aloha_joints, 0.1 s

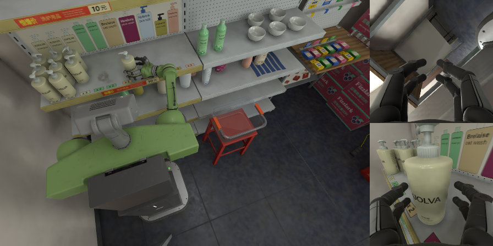R joints 15 -9 80 75 97 -103 91, 572 -98 1105, 62 76 -18, 77 -63 0, 93, tips 18 -55 147, 18 55 147, -18 55 147, -18 -55 147. L joints 1 -19 14 37 113 144 -106, -67 234 452, -97 14 -19, 4 -71 -71, 20, tips 18 18 146, 18 -18 147, -18 -18 147, -18 18 147. Torso joints 521. Base. Camera -271 -135 1863, 45 -16 -88, -34 -94 0
[0.019, -0.339, 0.247, 0.654, 1.979, 2.511, -1.852, 0.16, 0.018, 0.018, 0.146, 0.018, -0.018, 0.147, -0.018, -0.018, 0.147, -0.018, 0.018, 0.147, 0.266, -0.154, 1.392, 1.301, 1.687, -1.803, 1.590, 0.74, 0.018, -0.055, 0.147, 0.018, 0.055, 0.147, -0.018, 0.055, 0.147, -0.018, -0.055, 0.147, 0.521, 0.000, 0.000, 0.000]

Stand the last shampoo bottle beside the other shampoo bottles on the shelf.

[0.019, -0.339, 0.247, 0.654, 1.979, 2.511, -1.852, 0.15, 0.018, 0.018, 0.146, 0.018, -0.017, 0.146, -0.018, -0.018, 0.147, -0.018, 0.018, 0.146, 0.306, 0.017, 1.343, 1.087, 1.973, -1.958, 1.532, 0.74, 0.018, -0.055, 0.147, 0.018, 0.056, 0.147, -0.018, 0.055, 0.147, -0.018, -0.056, 0.147, 0.521, 0.000, 0.000, 0.000]
